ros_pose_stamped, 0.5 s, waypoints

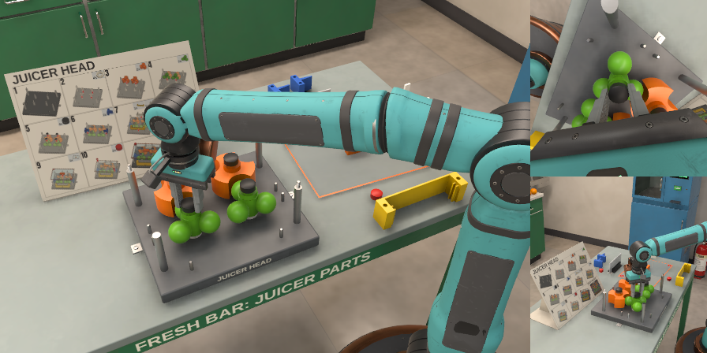R 482 371 121, 0 0 -100, 71 70 0, 33. Base. Camera -253 559 884, 66 -32 -68, -45 -89 -1
pose: {position: {x: 0.4816, y: 0.3707, z: 0.1209}, orientation: {x: -0.388, y: -0.922, z: 0.000, w: 0.002}}
gripper: {position: 0.0328}
base: {forward: 0.0000, left: 0.0000, turn_left: 0.000}

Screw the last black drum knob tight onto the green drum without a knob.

pose: {position: {x: 0.4814, y: 0.3707, z: 0.1211}, orientation: {x: -0.394, y: -0.919, z: 0.002, w: 0.003}}
gripper: {position: 0.0447}
base: {forward: -0.0003, left: -0.0001, turn_left: 0.000}
